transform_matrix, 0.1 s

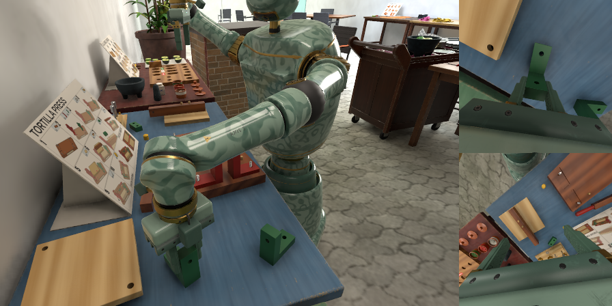R 373 -243 332, 0 0 -100, 57 82 0, 110. L 658 459 63, 0 1 -100, -98 -20 0, 35. Base. Camera 731 789 483, -40 -76 -51, -88 48 -3
right matrix: -0.825 0.565 -0.001 0.373 0.565 0.825 0.001 -0.243 0.002 0.000 -1.000 0.332; gripper: 0.110
left matrix: 0.198 -0.980 -0.001 0.658 -0.980 -0.198 0.010 0.459 -0.010 -0.001 -1.000 0.063; gripper: 0.035
base: 0.000 0.000 0.000

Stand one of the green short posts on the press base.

right matrix: -0.825 0.565 -0.001 0.373 0.565 0.825 0.002 -0.243 0.002 0.001 -1.000 0.333
left matrix: 0.198 -0.980 -0.001 0.658 -0.980 -0.198 0.009 0.458 -0.009 -0.001 -1.000 0.090; gripper: 0.025
